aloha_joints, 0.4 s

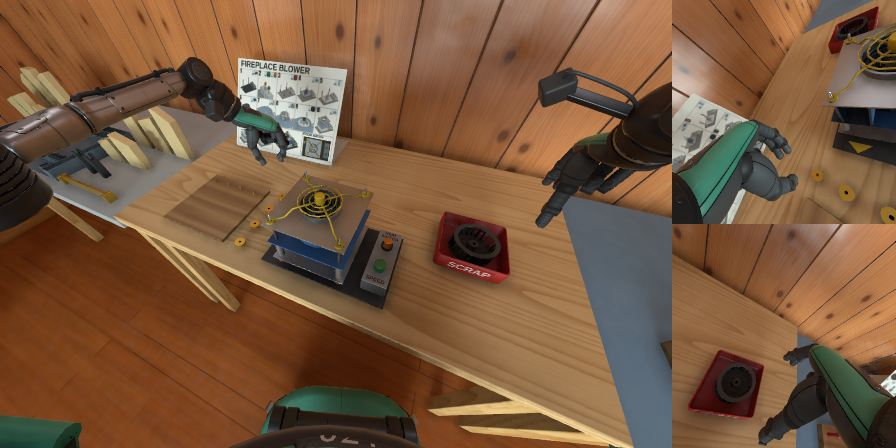R joints 110 82 -88 132 -116 95 -99, 438 -322 227, 0 0 -100, 82 -57 0, 96, tips 15 -12 123, 23 106 124, 6 106 126, -10 40 66, -22 39 60. L joints 98 40 -92 58 119 -62 -50, 653 216 147, 1 -1 -100, -50 87 -1, 29, tips 15 -24 125, 23 -69 125, 6 -69 125, -10 -40 66, -21 -40 59. Torso joints 233. Base. Head 4 41. Camera 144 6 480, 65 5 -75, 7 -100 -1
[1.716, 0.707, -1.612, 1.021, 2.074, -1.074, -0.866, 0.31, 0.015, -0.024, 0.125, 0.023, -0.069, 0.125, 0.006, -0.069, 0.125, -0.010, -0.040, 0.066, -0.021, -0.040, 0.059, 1.924, 1.434, -1.543, 2.304, -2.030, 1.653, -1.731, 1.00, 0.015, -0.012, 0.123, 0.023, 0.106, 0.124, 0.006, 0.106, 0.126, -0.010, 0.040, 0.066, -0.022, 0.039, 0.060, 0.233, 0.000, 0.000, 0.000, 0.070, 0.717]

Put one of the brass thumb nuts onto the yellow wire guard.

[1.577, 0.678, -1.587, 0.971, 2.053, -0.982, -0.951, 0.31, 0.015, -0.024, 0.125, 0.023, -0.069, 0.125, 0.006, -0.069, 0.125, -0.010, -0.040, 0.066, -0.022, -0.039, 0.059, 1.923, 1.434, -1.545, 2.303, -2.032, 1.651, -1.731, 1.00, 0.015, -0.012, 0.123, 0.023, 0.106, 0.124, 0.006, 0.107, 0.125, -0.010, 0.040, 0.066, -0.021, 0.039, 0.060, 0.234, 0.000, 0.000, 0.000, 0.070, 0.716]
